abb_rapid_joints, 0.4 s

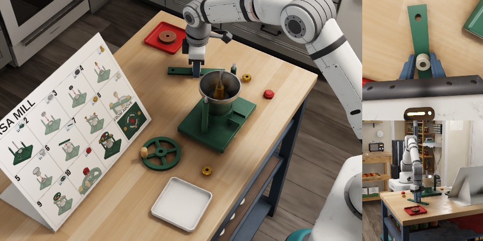R joints 14 45 77 0 57 -41, 685 -154 13, 0 0 -100, -46 89 0, 29. Torso joints 442. Base. Camera 142 834 1116, 33 -55 -77, -86 -52 0
MoveAbsJ [13.8,45.4,77.4,0.1,57.1,-41.1], vmax, fine, tool0;
g_MoveTo 29.1;
Set_torso [441.5];
Set_base [0.0,0.0,0.0];

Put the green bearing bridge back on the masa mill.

MoveAbsJ [13.8,45.1,77.3,0.1,57.5,-41.1], vmax, fine, tool0;
g_MoveTo 15.2;
Set_base [0.1,0.0,0.0];
